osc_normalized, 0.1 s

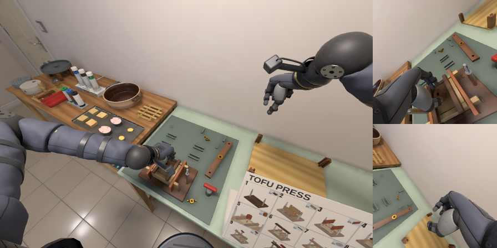R 514 -220 1223, 0 0 -100, 100 0 0, 17, tips 15 24 124, 15 69 125, 6 43 74, -10 40 66, -22 39 60. L 428 122 948, 2 1 -100, -92 38 -1, 27, tips 15 -26 125, 24 -68 125, 6 -68 125, -10 -42 56, -22 -42 51. Base. Camera 130 9 1514, 69 7 -72, 10 -99 0

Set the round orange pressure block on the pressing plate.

[0.000, 0.000, 0.000, 0.000, 0.000, 0.000, 0.66, 0.000, 0.000, 0.000, 0.000, 0.000, 0.000, 0.000, 0.000, 0.000, 0.000, 0.000, 0.000, 0.000, 0.000, 0.000, 0.030, -0.068, 0.012, 0.007, -0.021, -0.147, 0.19, 0.000, 0.015, 0.000, 0.000, -0.010, 0.000, 0.000, -0.009, 0.000, 0.003, 0.010, 0.022, -0.001, 0.008, 0.011, 0.000, 0.000, 0.000]
